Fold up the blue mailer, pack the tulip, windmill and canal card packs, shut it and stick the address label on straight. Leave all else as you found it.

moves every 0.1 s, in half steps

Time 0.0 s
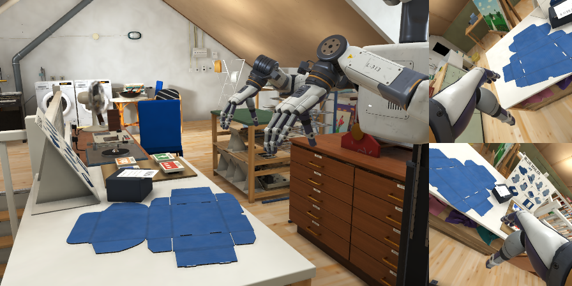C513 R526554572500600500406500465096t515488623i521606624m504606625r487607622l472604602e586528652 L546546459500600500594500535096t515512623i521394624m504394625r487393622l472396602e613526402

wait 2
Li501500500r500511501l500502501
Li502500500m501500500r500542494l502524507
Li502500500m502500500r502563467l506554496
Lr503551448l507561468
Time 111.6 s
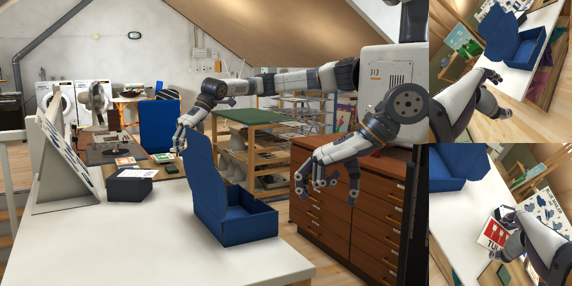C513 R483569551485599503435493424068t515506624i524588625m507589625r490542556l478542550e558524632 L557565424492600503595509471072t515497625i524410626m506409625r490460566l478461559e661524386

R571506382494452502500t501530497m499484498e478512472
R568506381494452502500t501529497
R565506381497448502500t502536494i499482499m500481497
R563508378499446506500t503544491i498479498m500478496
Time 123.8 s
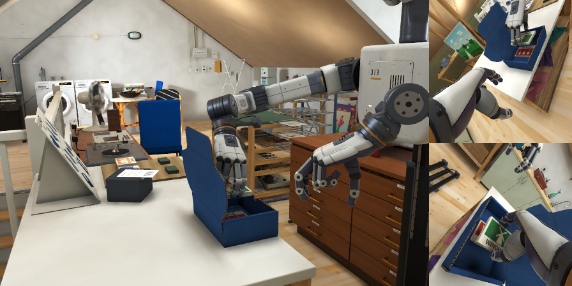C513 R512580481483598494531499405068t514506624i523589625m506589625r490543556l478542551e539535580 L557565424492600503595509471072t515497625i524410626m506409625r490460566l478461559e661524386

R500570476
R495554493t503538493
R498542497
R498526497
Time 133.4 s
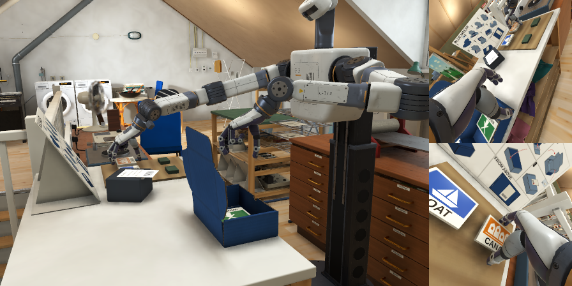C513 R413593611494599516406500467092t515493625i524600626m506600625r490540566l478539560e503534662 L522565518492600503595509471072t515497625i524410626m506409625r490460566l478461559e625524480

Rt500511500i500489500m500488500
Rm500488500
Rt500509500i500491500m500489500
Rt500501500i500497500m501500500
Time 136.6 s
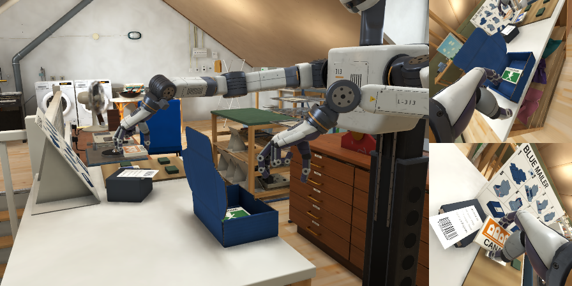C513 R435568553494598516406500466067t515505625i524588626m507588625r490542556l478541551e522522609 L543565461492600503595509471072t515497625i524410626m506409625r490460566l478461559e647525424

B501551500
B501543500
B500532501
B499521501
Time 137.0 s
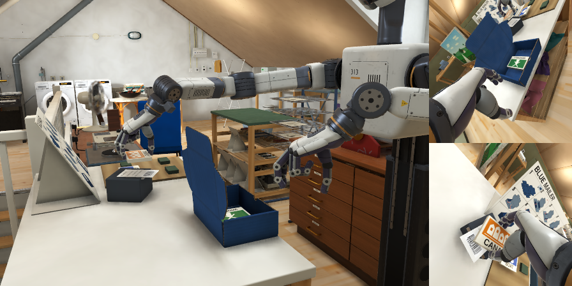C513 R442568534494598517406500466067t515505625i524588626m507588625r490542556l478541551e529522592 L551565442492600503595509472072t515497625i524410626m506409625r490460566l478461559e654525406

hold
hold
hold
hold
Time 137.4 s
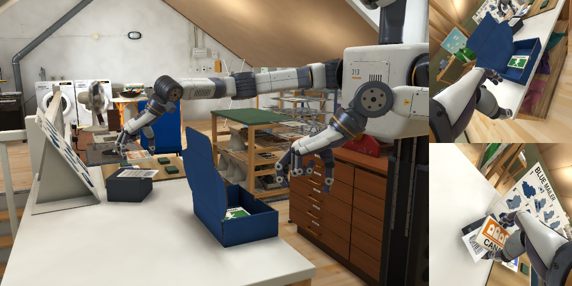C513 R442568534494599516406500466067t515505625i524588626m507588625r490542556l478541551e529522590 L551565442492600502596509472072t515497625i524410626m506409625r490460566l478461559e655525405

hold
hold
hold
hold
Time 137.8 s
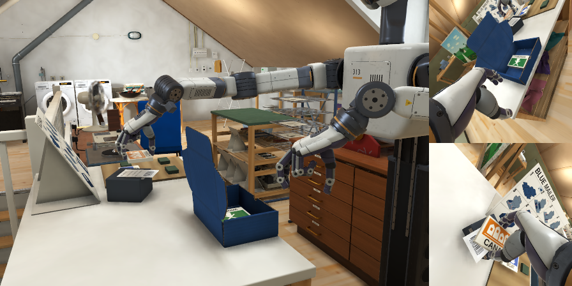C513 R442568533494598516406500466067t515505625i524588626m507588625r490542556l478541551e529522590 L551565441492600503596509472072t515497625i524410626m506409625r490460566l478461559e655525405

hold
R537502496498484501500
R577502492495468503500t504545490i498477497r500501499
R607504493492456503500
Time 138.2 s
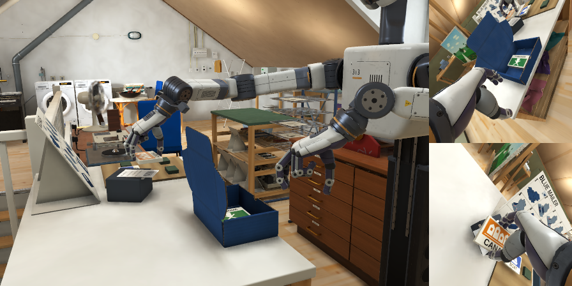C513 R451569532491599513411498454067t516505625i524588626m506588625r490542556l478541551e530524599 L551565441492600503596509472072t515497625i524410626m506409625r490460566l478461559e655525405

R615502493491450501500
R622504490491446501500e522516597
R626506488492444503500e527508594
R627506486492442503500
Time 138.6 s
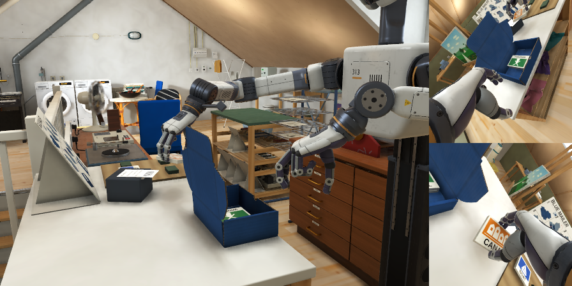C513 R475569530485599504434493425067t517505625i524588625m506588625r490543556l478541551e534527619 L551565441492600503596509472072t515497625i524410626m506409625r490460566l478461559e655525405

R623504484494442502500
R615504473494444502500 L487504492502504503500
R600508452497444502500 L462512473505514511500
R583512427502444503500 L437522456509522516500
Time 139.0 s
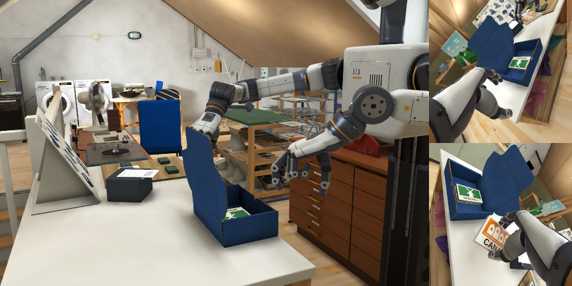C513 R497570523482598495467489406067t517505625i524588625m506588625r490543556l478541551e537529627 L546566439487599505593514466072t515497625i524410626m506409625r490460566l478461559e654526405

R564514404505442504500 L426526447509524520500
R551514391508444504500 L426526447511524519500
R545516383508446504500e473502392 L430524449509526520500
R541518381510448503500 L431522451509526520500
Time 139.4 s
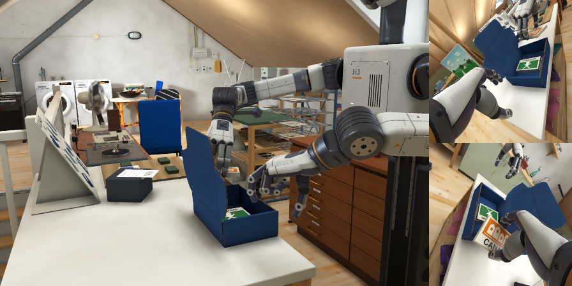C513 R507574501482598493505494400067t517505625i524588625m506588625r490543556l478541551e533531610 L531571429477596516583528452072t515497625i524410626m506409625r490460566l478461559e644533407

R536520377508450501500 L429524447509526520500
R527530386507456500500 L425524452508522519500
R518550404507464500500 L421522460506516515500
R509562433504476499500t501545490i498477498 L425514480501510509500
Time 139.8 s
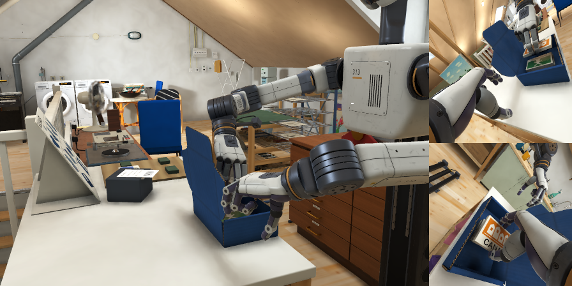C513 R512582480484599494533500406067t517505625i524588625m506588625r490543556l478541551e532534585 L516575420469591526572540443072t515497625i524410626m506409625r490460566l478461559e627541414

R502560464 L433506503
R498552487 L450502523498500501500e449492521
R496540498 L471500532
R498528497 L486498529
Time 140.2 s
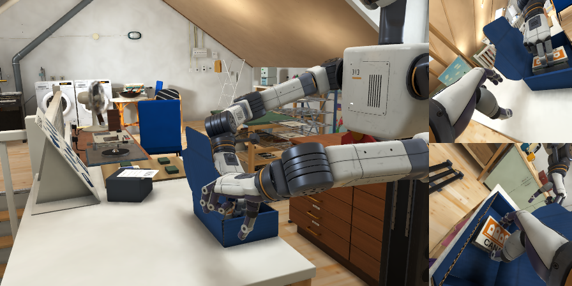C513 R512591476484599494536500407067t515505625i523588625m506588625r490543556l478541551e535539578 L507576424468591526571541442072t515497625i524410626m506409625r490460566l478461559e615541419

L495500518
hold
R500504500
hold
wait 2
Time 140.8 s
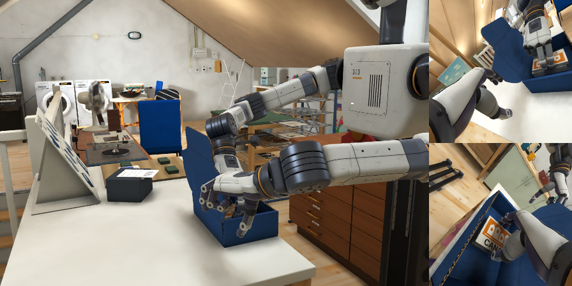C513 R512592476484598494536500407067t515505625i523588625m506588625r490543556l478541551e535540577 L507576426468591525571541443072t515497625i524410626m506409625r490460566l478461559e615541419

L500502497
L499502496
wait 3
Rt501526498i499487500m500487499
Rt500502500i500499500m500499500
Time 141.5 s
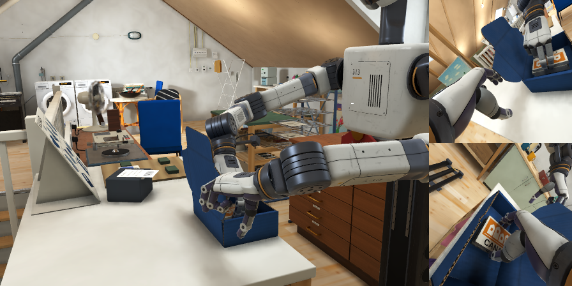C513 R512592476484598494536500407068t515505625i523588625m506588625r490543556l478541551e535540577 L507576426468591525571541443072t515497625i524410626m506409625r490460566l478461559e615541419

Rt500498500i500502500m500502500
Rt500496500i500504500m500504500
Rt500492500i500509500m500509500r500499502l500499501
Rt500483497i500517498m500517500r500499504l500499503
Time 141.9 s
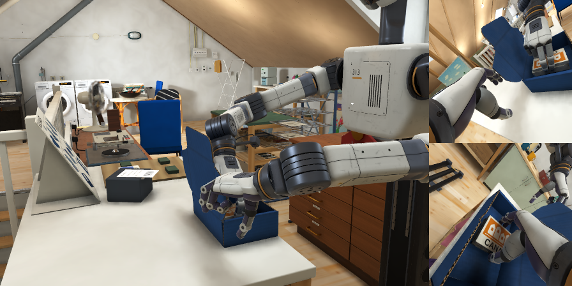C513 R512593476484599494536500407083t515497625i523595626m506595625r490542557l478541551e535540577 L507576426468591525571541443072t515497625i524410626m506409625r490460566l478461559e615541419

Rt500487498i500513499m500514500r500498507l501498506
Rt500493499
Rr500500502l500500503
Rr500500502l500500503
Rr500500502l500500502
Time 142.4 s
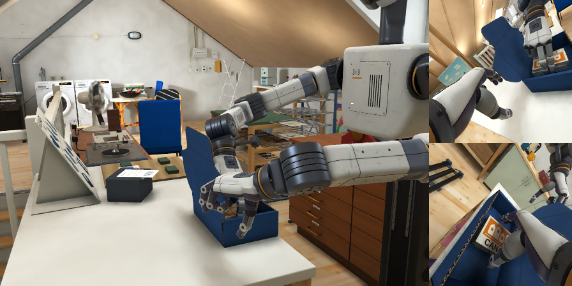C513 R512593476484599493536500407096t515487623i524606624m506606625r490541563l478539558e535540577 L507576426468591525571541443072t515497625i524410626m506409625r490460566l478461559e615541419

Rr500499503
Rr500500502l500500501
hold
Rr500500501
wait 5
R508502504501500504500e497496510
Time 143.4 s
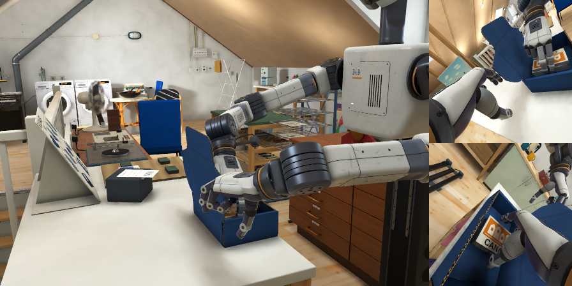C513 R512593476484598494536500407096t515487623i524606624m506606625r490540566l478539559e535540577 L507576426468591525571541443072t515497625i524410626m506409625r490460566l478461559e615541419

R529508514496498512500e492496535
R539518517494498516500
R528536512
R510548503 L508498504
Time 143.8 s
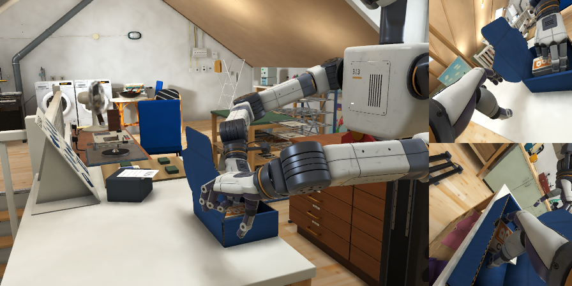C513 R517597479476597491536500407096t515487623i524606624m506606625r490540566l478539559e534541583 L507576426468591525571541443072t515497625i524410626m506409625r490460566l478461559e615541419

R500550500500500500500 L524498513
R499536498 L537498518
L539498514
L533500509i500499500
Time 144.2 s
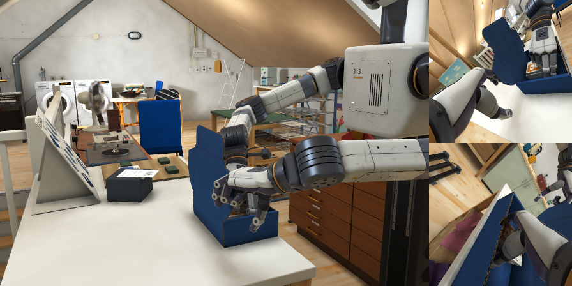C513 R518599478476596488536497407096t513487622i522606624m505606625r490540566l478539559e535544584 L514574429468591525571541443072t515497625i524410626m506409625r490460566l478461559e623542416

Rt503501500i502499500 L532504507
Rt503502501i503499500 L535506512502498499500
Rm502501500 L538506522502496499500i500500499
Rt503503501 L533504533500494500500
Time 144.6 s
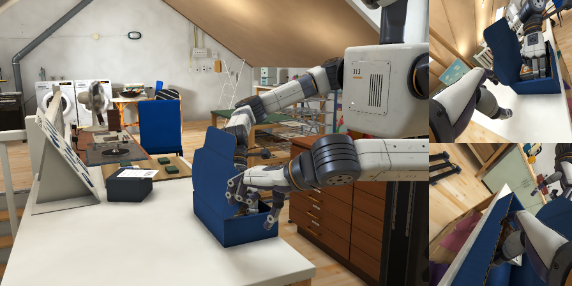C513 R517599478476596488536497407096t514487622i523607623m506606625r490540566l478539559e535544584 L522575433468591524573540445073t515497625i522409625m506409625r490460566l478461559e632542412

Rt503503501i503498501 L527504545499492498500e542486483
Rt504503501 L516502555499490498500i502499500
L502498559499486498500i503498500
Rm501501500 L486498561498484501500
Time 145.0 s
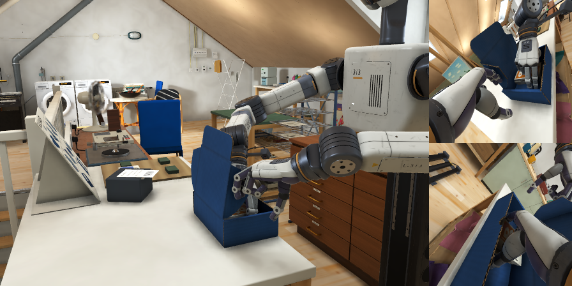C513 R517599478476596488536497407096t514486622i523607624m506606625r490540566l478539559e535544584 L525575443466592520578539451072t515497625i523411625m506409625r490460566l478461559e639540410

Rt504504501i503497500 L470498558496482505500i503498500
Ri503496501 L460502550494480509500
Ri503495501 L454504542492480513500
Rt505505502i502492503 L454508532493480517500i499500501m501497500
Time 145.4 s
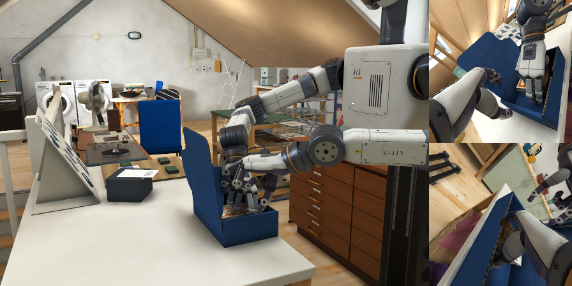C513 R517599478476596488536497407096t514486622i523607623m507606625r490540566l478539559e535544584 L518574452458590511581543460072t515497625i525409625m506411625r490460566l478461559e635539410

Ri502490503m500502500 L456510521492480520500
Rt505506502i502489504 L464510511494484516500i499501500m501496500
Rt505506501i502488503 L475508503497490510500
Rt505506501i502487503m500499500 L494504495500500500500m500496500
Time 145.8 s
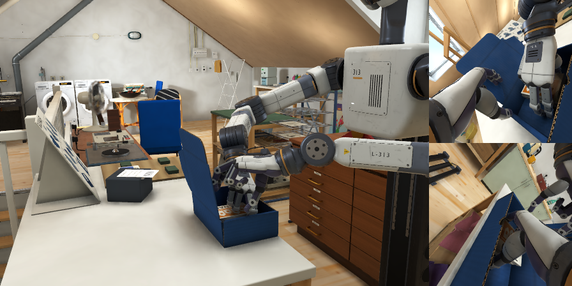C513 R517599478476596488536497407096t514486622i523606624m507608625r490540566l478539559e535544584 L512575455449586504580549466072t515497625i524410625m507411625r490460566l478461559e632546413

Ri502486503 L522500487504512488500m500496500
Rt506505501i502485504 L541496471507522478500
L545496459508524477500m499498500e526450477
L536498450509524481500e525484490
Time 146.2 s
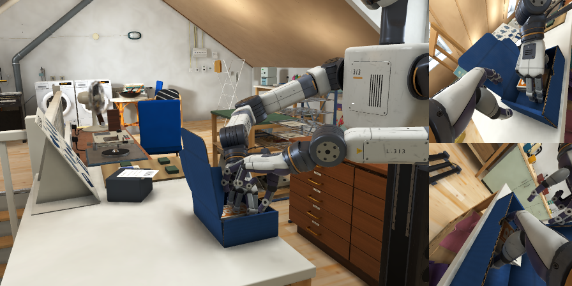C513 R517599478476596488536498407096t515487622i523606624m507607625r490540566l478539559e535544583 L520574450461591513581541457074t515497625i524410625m507407625r490460566l478461559e635536409

L527502442510524486500m499500500
Ri503486503 L519500440507522493500
L510502461505514497500m500502500
L501502484
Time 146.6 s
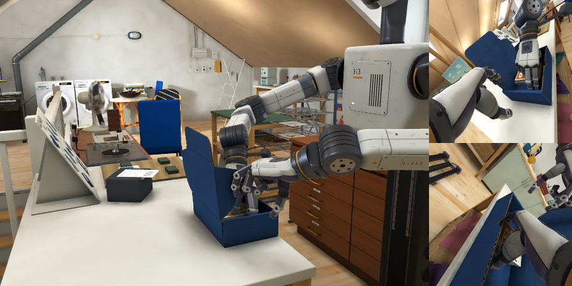C513 R517599478476596488536497407096t515487622i523605624m507607625r490540566l478539559e535544583 L525574441467592522577540449073t515497625i524410625m506408625r490460566l478461559e638538409

hold
Rt505505501
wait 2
L495506496
L492508496
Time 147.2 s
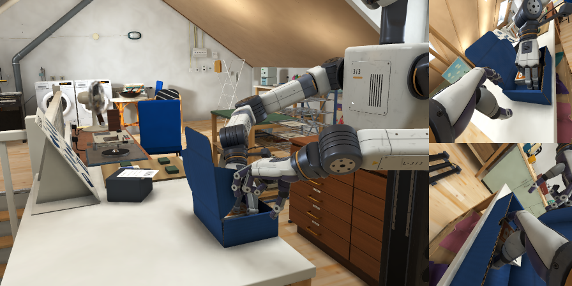C513 R517599478476596488536497407096t515487622i524605624m507607625r490540566l478539559e535544583 L525574441467592521577539449073t515497625i524410625m506409625r490460566l478461559e638538409

hold
hold
Li500499500
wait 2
R499524506t504507502i503486504m500498500 L499502498499500498500
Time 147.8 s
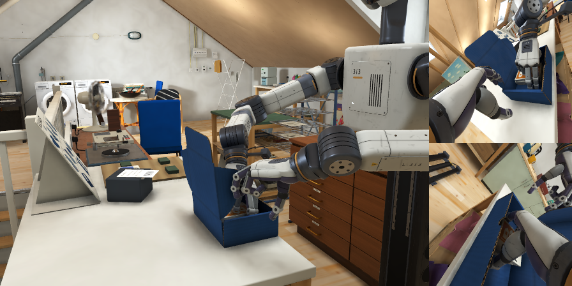C513 R517599478476596488536497407096t515487622i524605624m507607625r490540566l478539559e535544583 L524574441467592521577539449073t515497625i524410625m506409625r490460566l478461559e638538409

R502480506t501515503i501482502m500488500 L518496505489506495500
R504428509t500514503i500484502m500488500 L538492515477514492500
R499386520499504498500t498510501i499491499m500488500e477442530 L539490531471518491500
R494380541492510496500t499505500i499509499m500495500e480444558 L528490547473522492500
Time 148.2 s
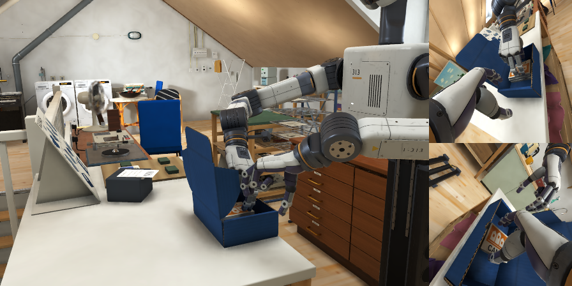C513 R518584480477597489535498406075t515501625i524590626m507593625r490540566l478539559e533538586 L531573445473596510573527437073t515497625i524409625m506409625r490460566l478461559e640534408

R479414581485518489500t500507501i499500500m500496500 L504498558474524494500
R462450612477524482500t501524499i499488500m499489499r500500497l501500498 L484504565476526497500
R450472630473530480500t500499499i500497499m500499500r499500500l501500500 L473510573476528497500
R448476632472530481500t500501499i501501499m500498500 L470510575477530499500e426498523
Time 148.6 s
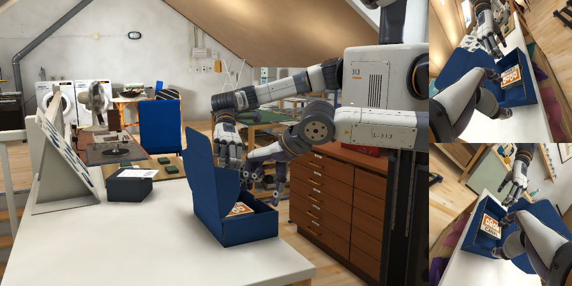C513 R512574499484596479520482404054t516516625i523585626m506586625r490540564l479539558e534536610 L529574455476597500563515423073t515497625i524409625m506409625r490460566l478461559e631533410

R433484613473528480500t499487500i501506500m500505501r500500502 L467514575482530498500e425502528
R411496592476528480500 L463518570484528499500e424504534
R387512565479526481500 L459524568486526498500e423506540
R373522545483524483500 L459526563487526499500
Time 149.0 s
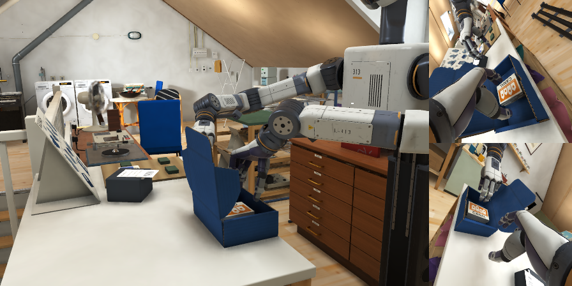C513 R492573519492593464495463407072t515503625i524591626m506590626r490540566l479539559e540539626 L521577471476597492544504410073t515497625i524409625m506409625r490460566l478461559e615534416

R375520510488518486500 L468532552490520500500
R392514478491512491500e473508416 L480538534494514499500
R440506446 L491542516
R486502439 L498540504500502500500
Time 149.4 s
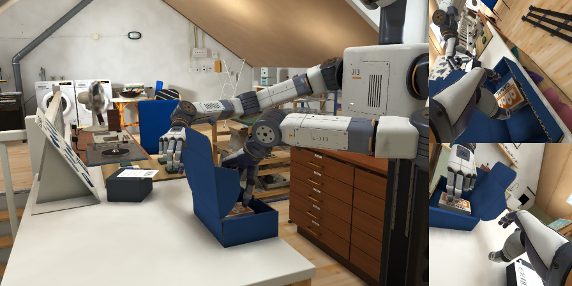C513 R475576514495591459486459410073t515503625i524591626m506590626r490540566l479539559e536542613 L517585478476597491536500407073t515497625i524409625m506409625r490460566l478461559e607536422

R508500455 L502524499
hold
hold
R501502502
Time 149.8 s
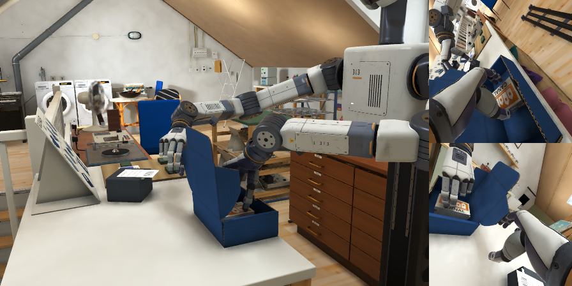C513 R476575510494591460486459410073t515503625i524591626m506590626r490540566l479539559e536542610 L517587478476597491536500407073t515497625i524409625m506409625r490460566l478461559e607538423

L500502500
hold
hold
L504498502
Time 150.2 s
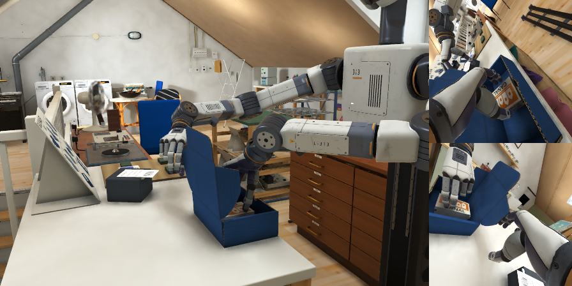C513 R476575510494591460486459410073t515503625i524591626m506590626r490540566l479539559e536542610 L517587478476597491536500407073t515497625i524409625m506409625r490460566l478461559e607538423

R500500500
hold
hold
L500500500t500508500i500493500m500493500
Lt500515498i500489500m500485500
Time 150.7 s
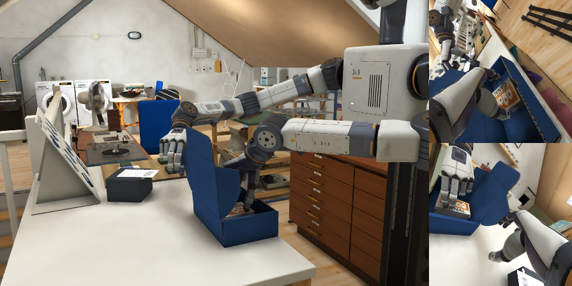C513 R476575510494591460486459410073t515503625i524591626m506590626r490540566l479539559e536542610 L517587478476597491536500407081t515501625i524405625m506405625r490460566l478461559e608538422

hold
Li500494500
Li500495499
hold
hold
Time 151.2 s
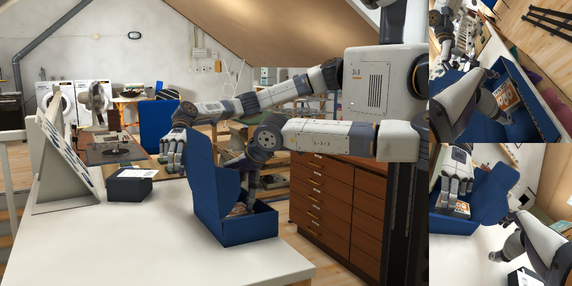C513 R476575510494591460486459410073t515503625i524591626m506590626r490540566l479539559e536542610 L517587478476597491536500407096t515512623i524394624m506394625r490460566l478461559e608538422

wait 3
L500506500
L501526502
L502550503
L504562502
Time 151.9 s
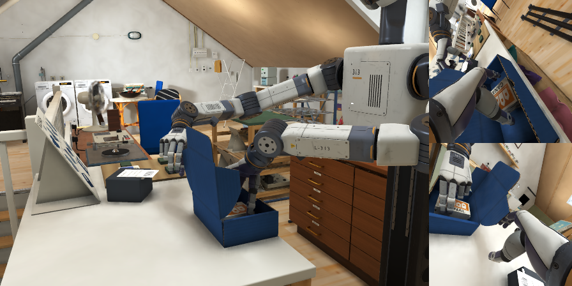C513 R476575510494591460486459410073t515503625i524591626m506590626r490540566l479539559e536542610 L518591478476597491536500407096t515512623i524394624m506394625r490460566l478461559e608540423

R503500500 L501562502
R518500505 L500552500
R532500511 L500542500e500514507
R535498515 L502534499i500501500e500504503
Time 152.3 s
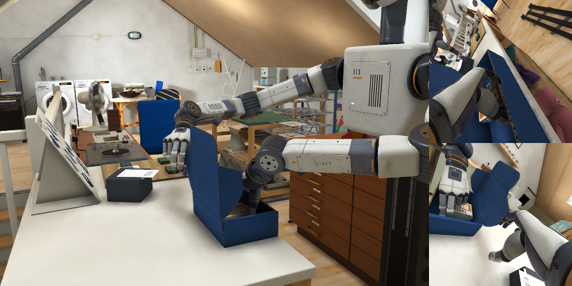C513 R479575511494591460486459410072t515503625i524591626m506590626r490540566l479539559e536542613 L518599478475596492536502407096t514512622i523393624m506394625r490460566l478461559e609544424

R528500515 L500534497e498506504
R526504513 Lt503500501
R532506514 Li502501501
R541506510500504497500 Lt504499501i502502501m501499501
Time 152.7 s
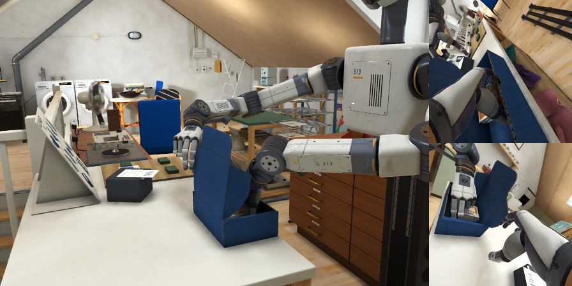C513 R486575514493591460486459410072t515503625i523591626m506590626r490540566l479539559e539542620 L518599479474596492536502407096t513513623i522393624m506394625r490460566l478461559e608544424

R546506499502506499500i500500499
R550504487502508499500i501499499 Lt504499500i502502501
R549502473502510499500e498478514 Lt504499500
R545498459503512500500i502500500 Li502502500
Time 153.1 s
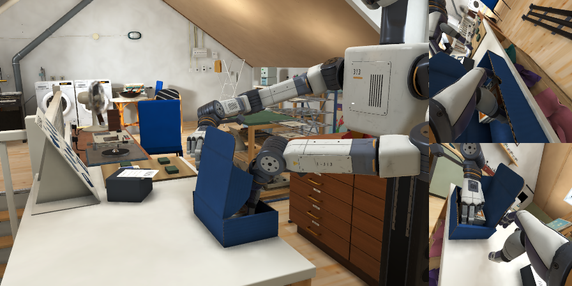C513 R496575513491592461480460410072t515503625i522590625m506590626r490540566l479539559e540540626 L517599479474596493536503407096t514513622i523394624m507394625r490460566l478461559e609544424

R534498447502514503500i503501500 Lt503498501i502502501m500498501
R521498439499518506500 Lt502498501
R508500435499520508500 Lt503498501
R497502436498522514500 Lt506498501i503503501m500497500
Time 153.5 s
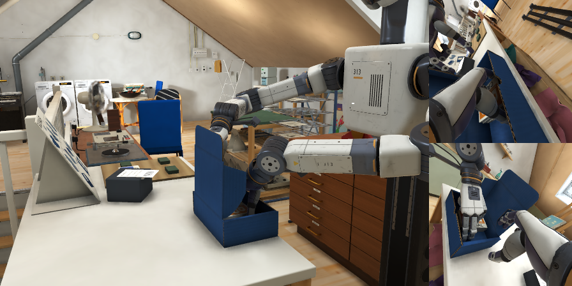C513 R501574503483591463471460413071t515503625i525590625m505589626r490540566l479539559e538540621 L518599479474596493536503407096t513513622i523394624m507394625r490460566l478461559e609544424

R489506439495522518500i499501501 Lt507498501
R482510449494520519500m501503500 Lt508497501
R480512461493518517500i499500500m501504499
R482510474494512512500m501504499 Lt508497500
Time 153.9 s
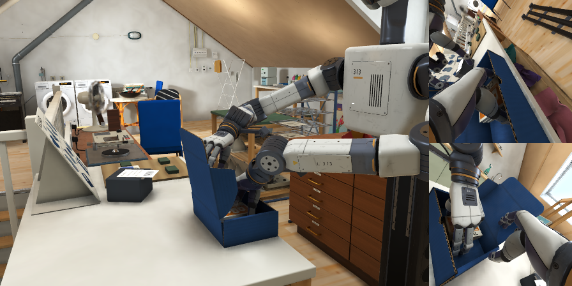C513 R499575494468587463465452419072t515503625i524591626m506589625r490540566l479539559e540551612 L517599479474596492536502407096t515513622i524393624m507393625r490460566l478461559e608544424

R489506491498504504500 Li502504501
R500500517504492492500m501504500 Lt507497500
R511498541509480481500m500504500 Lt504496500i502505501
R509496558510474476500 Lt504496501i501506502m499500500
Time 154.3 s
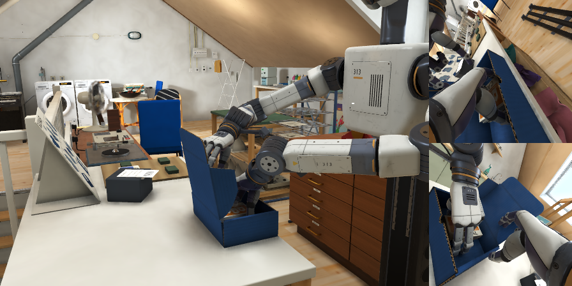C513 R500575496472588463466455417074t515503625i524591625m507592625r490540566l479539559e539548614 L517599478474596493536503407096t515513622i524392623m507392625r490460566l478461559e608544424

R499496564508474477500 Lt500495501i501508502
R481498567505476482500m499500501 Li501510503m500501500
R472500561501478487500 Lt504496501i501512503
R476502539m500498500 Lt506497502i502514504
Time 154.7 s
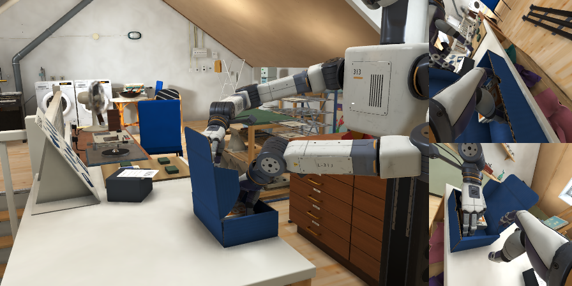C513 R500574507487592463475461412074t515503625i524591625m506593625r490540566l479539559e538535625 L518599479474596493536504407096t513512621i523392623m506392625r490460566l478461559e609544424

Rm500498500 Li501516505m500501501
R494504499
Rm500499500 Lt503495501m500501500
Lt505495501
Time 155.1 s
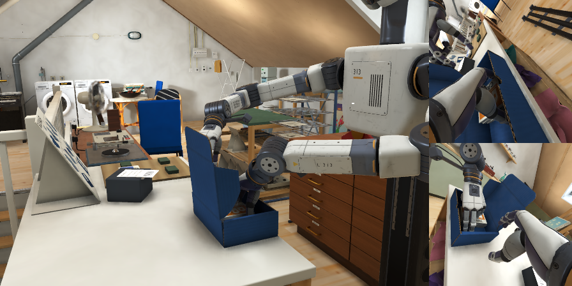C513 R499574511490592462477461411073t515503625i524591625m506591625r490540566l479539559e538534626 L517599479474596494536504407096t514513622i523394624m506393626r490460566l478461559e609544424

Li502514503
Lt504495502
R492506496i500500501 Lt500495501
R490506497 Lt503495502
